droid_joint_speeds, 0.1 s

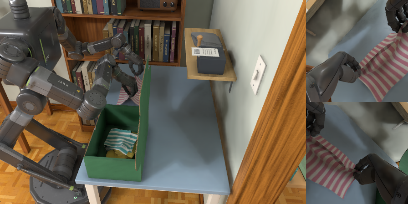R joints 56 4 -85 98 18 -94 85, 408 92 830, 0 0 -100, 100 2 0, 0, tips 16 43 122, 21 57 125, 4 58 124, -12 54 121, -27 56 110. L joints 6 34 -2 115 38 -75 0, 433 291 829, 1 0 -100, -96 29 -1, 0, tips 17 -42 122, 21 -57 124, 4 -57 125, -12 -53 122, -28 -56 109. Torso joints 310. Base. Camera 526 -984 1623, 1 78 -62, 100 0 1

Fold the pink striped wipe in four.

[0.06, -0.01, 0.08, 0.10, 0.06, -0.13, -0.04, 1.00, 0.000, 0.000, 0.000, 0.000, 0.000, 0.000, 0.000, 0.000, 0.000, 0.000, 0.000, 0.000, 0.000, 0.000, 0.000, 0.05, 0.05, 0.04, 0.12, 0.06, -0.15, 0.07, 1.00, 0.000, 0.000, 0.000, 0.000, 0.000, 0.000, 0.000, 0.000, 0.000, 0.000, 0.000, 0.000, 0.000, 0.000, 0.000, 0.000, 0.000, 0.000, 0.00]
